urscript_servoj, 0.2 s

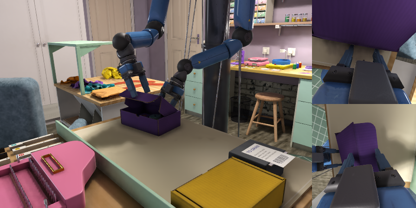R joints -13 23 68 24 -84 -76, 586 -12 174, 1 43 -91, 100 -5 -1, 66. L joints -36 -7 82 -9 -41 42, 440 -10 61, 49 -25 -83, -5 -97 26, 60. Torso joints 832. Base. Camera 1333 670 423, -75 -60 -29, -62 78 -3
servoj([-0.2230, 0.4056, 1.1783, 0.4233, -1.4613, -1.3240]) # right
rq_move(77) # right
servoj([-0.6360, -0.1253, 1.4255, -0.1586, -0.7132, 0.7398]) # left
rq_move(93) # left
set_torso([0.832])
set_base([0.000, 0.000, 0.0000])

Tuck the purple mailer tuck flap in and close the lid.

servoj([-0.2179, 0.4503, 1.0870, 0.4369, -1.4766, -1.3226]) # right
servoj([-0.6261, -0.1140, 1.4111, -0.1479, -0.7113, 0.7252]) # left
set_base([0.000, 0.000, -0.0001])
